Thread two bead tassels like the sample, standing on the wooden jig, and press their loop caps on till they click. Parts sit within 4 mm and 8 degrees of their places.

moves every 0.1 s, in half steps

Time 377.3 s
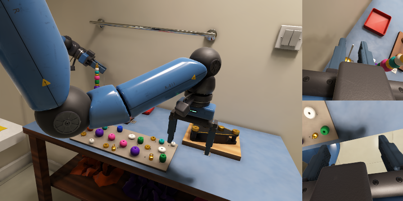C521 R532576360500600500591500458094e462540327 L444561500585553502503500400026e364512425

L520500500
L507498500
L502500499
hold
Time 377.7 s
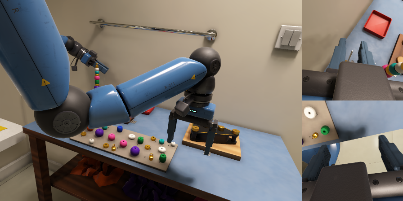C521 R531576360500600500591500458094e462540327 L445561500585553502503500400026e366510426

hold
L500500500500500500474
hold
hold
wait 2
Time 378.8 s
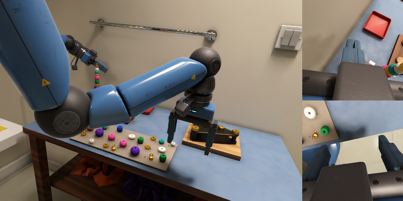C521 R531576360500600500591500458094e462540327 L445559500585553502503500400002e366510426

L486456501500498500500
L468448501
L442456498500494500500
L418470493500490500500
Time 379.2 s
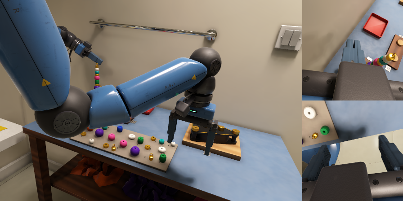C521 R532576360500600500591500458094e462540327 L436549500584554506507500400002e361517422

L413480472500488500500
L421486449502484499500
L441492426500480497500
L464496413499478498500
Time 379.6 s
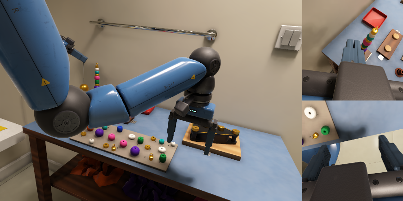C521 R531576360500600500591500458094e462540328 L420547487583553517520500402002e352532405

L492498407500474500500
L516500409500470500500
L543500419499468498500
L563500434499466498500
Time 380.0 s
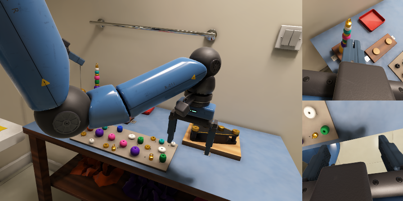C521 R531576360500600500591500458094e462540327 L426546469576553536543500410002e348541381

L576500445500468500500
L582500453500470500500
L584504456500470500500
L583510457502470499500
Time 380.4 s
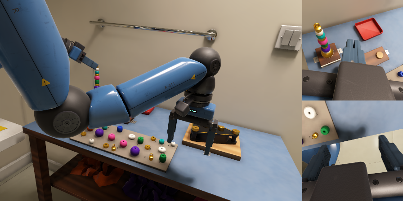C521 R531576360500600500591500458094e462540328 L444547458566553553563501422002e351542374

L575516460500470497500
L567520466499474498500
L548518477500482500500
L528514487500490500500
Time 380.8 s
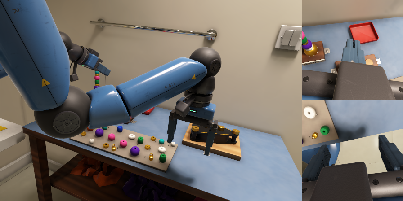C521 R532576360500600500591500458094e462540327 L457551451556553564575500434002e358541373

L511506495
L502502499
L498500501500500500500
hold
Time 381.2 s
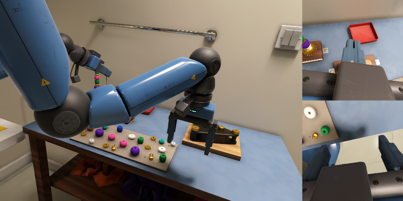C521 R531576360500600500591500458094e462540327 L458552451556553564576500435002e359541373

L500500500
L502508499
L500514497
L499514498
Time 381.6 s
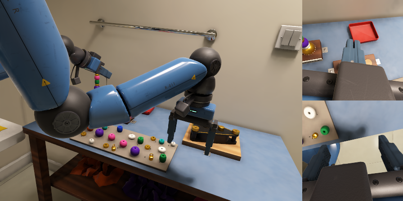C521 R531576360500600500591500458094e462540327 L458554451555553564576500435002e359541373

L498512501
L498512501
L500512500
L500510500
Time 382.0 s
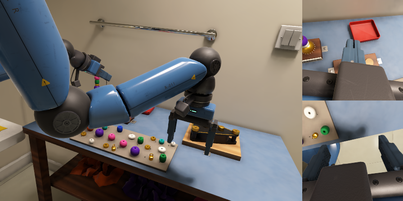C521 R531576360500600500591500458094e462540327 L458557451555553564576500435002e359541372

L500504500500500500525
hold
L499500498
hold
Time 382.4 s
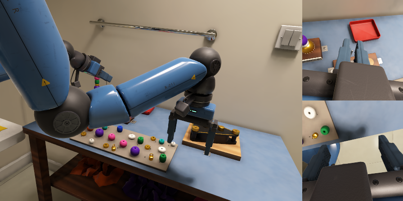C521 R531576360500600500591500458094e462540327 L458557451555553564576500435020e358541372

hold
hold
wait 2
R500496500 L500496500
R499486498e500486500 L500484500e501484502
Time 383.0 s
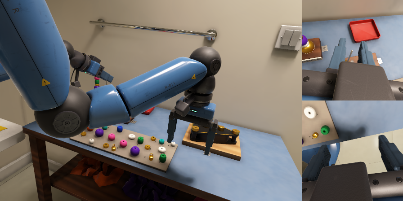C521 R531575360500600500591500458094e462540328 L458557451555553564576500435027e358541372

R500470500e499470498 L500470500e501468502
R500458500e500460500 L500458500e501460502
R499450498e503460500 L499450498e503460500
R499452498e501460502 L500452500e503460500
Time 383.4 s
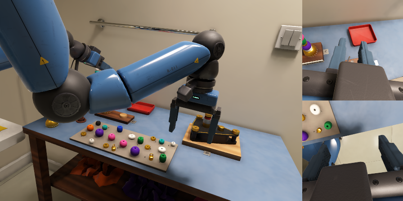C521 R531565360500600500591500458094e462532328 L458547451556553564576500435027e359534372

R500458500e500460500 L500458500e501460502
R500460500e500460500 L500460500e500460500
R500460500e500460500 L500462500e500460500
R500460500e500460500 L500460500e500460500
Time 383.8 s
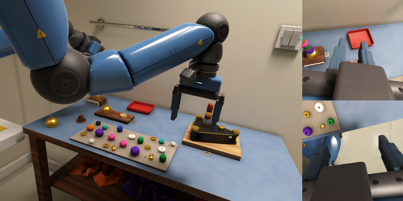C521 R531556360500600500591500458094e463523328 L458538451555553564576500435027e359525373

R500460500e500460500 L499460498e500460500
R500460500e500460500 L499460498e500460500
R498462501e500460500 L500462500e500460500
R498468501e497460500 L500468500e500460500
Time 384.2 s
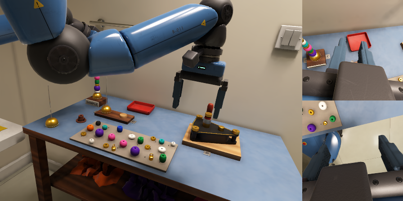C521 R531548360500600500591500458094e463514328 L458529451556553564576500435027e359516373

R499482498e496468498 L500480500e499468498
hold
L500500500
R500498500
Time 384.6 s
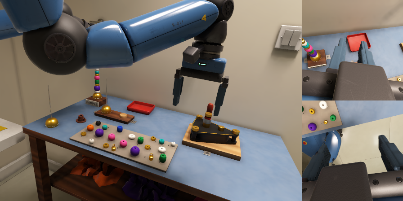C521 R531547360500600500591500458094e462510327 L458528451555553564576500435027e358512372

hold
hold
R488498507502498499460 L488500497498502501540
R469500512503496498460 L472504493497506502540
R440502524508492497460 L449512490494512505540
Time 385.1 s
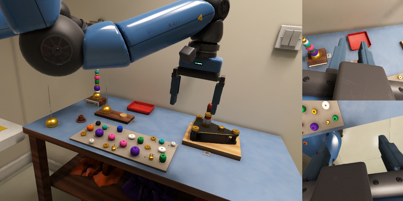C521 R528547362501600501592500460090e459511327 L456528450556554562574500433027e356512371

R418504533512488496460 L428518486491518509540
R404504538514484495460 L413522482490522510540
R398506540515484494465 L406524479490524510540
R398508540516484495500 L406524479491524511538
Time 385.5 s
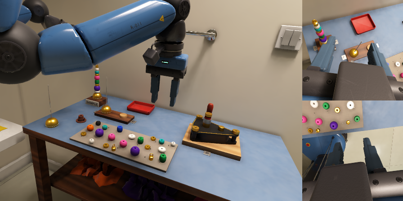C521 R508548370504599511595499470033e443514320 L437533447561562549563500422071e344514365

R399508539516484498500 L408524478492526513500
R399510539516484498500 L408526478491526514500
R398510540518484497500 L408526478491524514500
R398510540518482497500 L413524479493522515500
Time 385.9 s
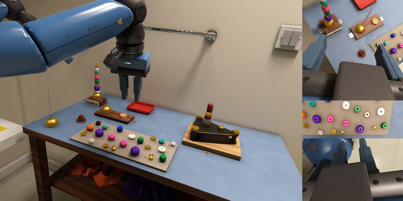C521 R486550378505597524598499482026e430514308 L417539442562571532546499411094e337514357

R397512538517482500500 L423522482495520514500
R397514538517482500500 L443516487497516510500
R397514538519482499500 L465510493498510507500
R397514538520482500500
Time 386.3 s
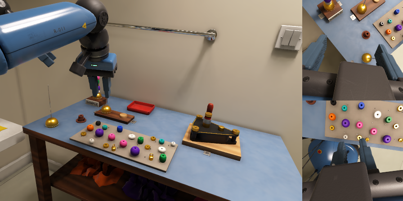C521 R462553387502593536600499495026e427511294 L403542439561576523535500406094e336514354

R395516539518482501500 L497502500
R395518539518482501500
R395518539520480503500
R395518539521480505500
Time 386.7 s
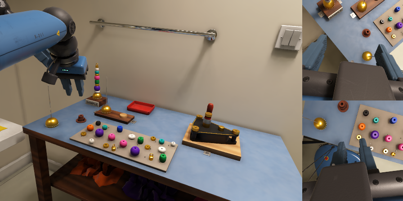C521 R439556395496587549600499509026e435510287 L403543439560577522535500406094e336514354

R396520541521480505500
R401520540520480503500
R408520537518482504500
R433516527512486503500
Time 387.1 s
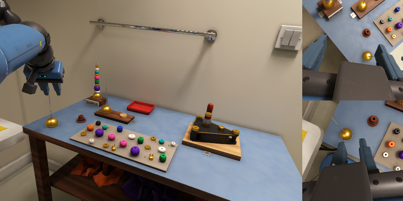C521 R418561403486579560597500523026e443511290 L403543439560577522535500406094e336514354

R459508518507492502500
R480504510504496502500
L500498500
hold
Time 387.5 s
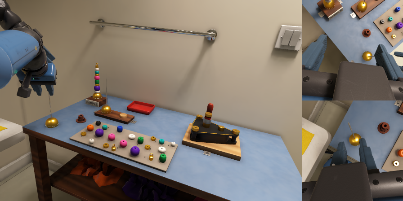C521 R412562406483577562596500527026e444511293 L403543439560577522535500406094e336514354

hold
R498498511
R493498525
R488500538
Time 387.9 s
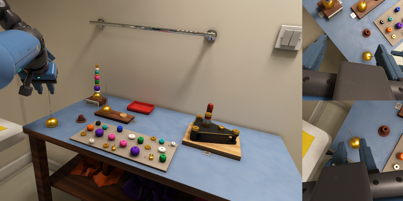C521 R411562409483577562596500527026e443512295 L403542439560577523535500406094e336514354

R485500548
R487498544
R491498529
R495500514
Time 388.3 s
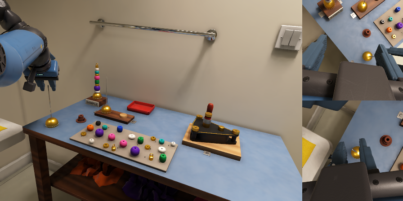C521 R409562417483577562596500527026e441514304 L403543439560577522535500406094e336514354

R499500506
hold
R500498500
R500498500500500500474
R500500500
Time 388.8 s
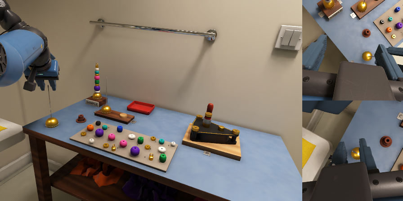C521 R409562418483577562596500527026e441514305 L403543439560577522535500406094e336514354

hold
hold
hold
hold
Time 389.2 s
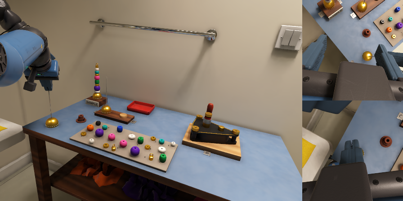C521 R409562418483577562596500527001e441514305 L403543439560577522535500406094e336514354

hold
hold
R503488500
R510474503500502500500
R527458510500508500500
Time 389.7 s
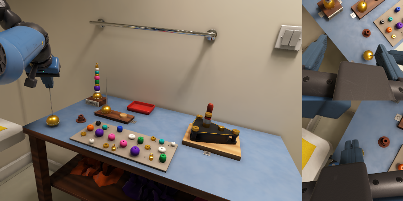C521 R410558418484577562597500526001e441514304 L403543439560577522535500406094e336514354

R546444519501512502500
R565440525500516500500
R577446528500520500500
R585460532500522500500
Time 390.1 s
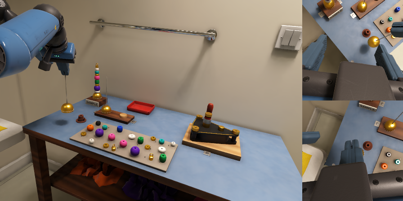C521 R425546424491577564599501513001e439514307 L403543439560577522535500406094e336514354

R592472535500522500500
R596484534502524499500
R596494534500524497500 L500500500
R596502534499524498500
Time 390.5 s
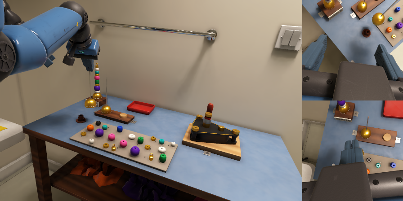C521 R447543431503577564600500496001e437514315 L403543439560577522535500406094e336514354

R596510534500524500500
R595520535500524500500
R591526533499522498500
R583530529500520497500
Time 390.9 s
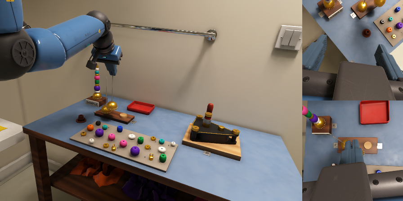C521 R467548439513577563598500479001e440514324 L403543439560577522535500406094e336514354

R572532524502518499500
R550526518500514500500
R530516510500508500500
R514506505500504500500
